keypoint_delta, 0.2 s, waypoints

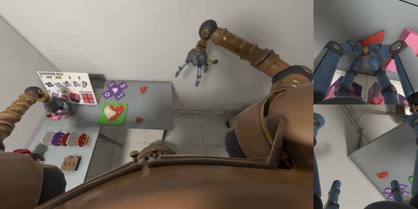R 252 556 570, 0 100 0, -98 0 -20, 195, tips 0 -110 179, 109 0 179, 0 109 179, -109 0 179. L -791 839 394, 0 100 0, -54 0 -84, 25, tips 0 22 179, 23 0 179, 0 -22 179, -22 0 179. Base. Camera 1686, 0 88 48, 100 0 0

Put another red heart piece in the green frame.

R500500500501501500501500500t500500500m500500500r500500500 L500518500502501504498501496t500500500i500500500m500500500r500500500 B500500500
